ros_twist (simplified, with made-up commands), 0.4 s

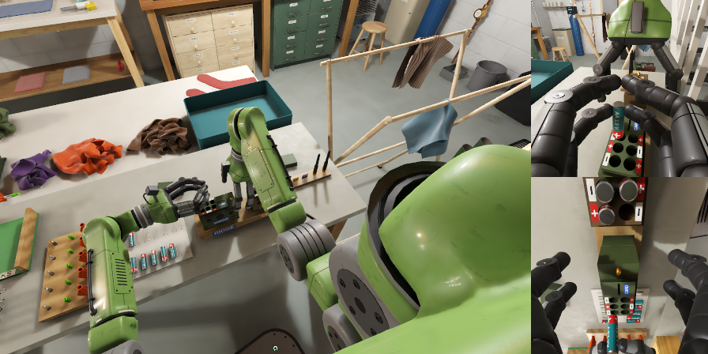R 512 -201 994, 3 21 -98, -99 17 0, 100, tips 18 -58 147, 18 58 147, -18 58 146, -18 -58 146. L 536 -113 1049, 4 -100 -9, -100 -4 -4, 0, tips 18 9 144, 18 -6 144, -18 -13 146, -18 12 146. Base. Camera 97 -41 1621, 52 -34 -78, -54 -84 0

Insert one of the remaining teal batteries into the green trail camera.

right_twist: {linear: {x: 0.000, y: -0.001, z: 0.000}, angular: {x: 0.00, y: 0.00, z: 0.00}}
right_gripper: {position: 0.100}
right_thumb: {thumb_x: 0.000, thumb_y: 0.000, thumb_z: 0.000}
right_index: {index_x: 0.000, index_y: 0.000, index_z: 0.000}
right_middle: {middle_x: 0.000, middle_y: 0.000, middle_z: 0.000}
right_ring: {ring_x: 0.000, ring_y: 0.000, ring_z: 0.000}
left_twist: {linear: {x: -0.001, y: -0.017, z: -0.012}, angular: {x: -0.06, y: 0.07, z: 0.08}}
left_gripper: {position: 0.000}
left_thumb: {thumb_x: 0.000, thumb_y: 0.000, thumb_z: 0.000}
left_index: {index_x: 0.000, index_y: 0.000, index_z: 0.000}
left_middle: {middle_x: 0.000, middle_y: 0.000, middle_z: 0.000}
left_ring: {ring_x: 0.000, ring_y: 0.000, ring_z: 0.000}
cmd_vel: {linear: {x: 0.000, y: 0.000}, angular: {z: 0.000}}
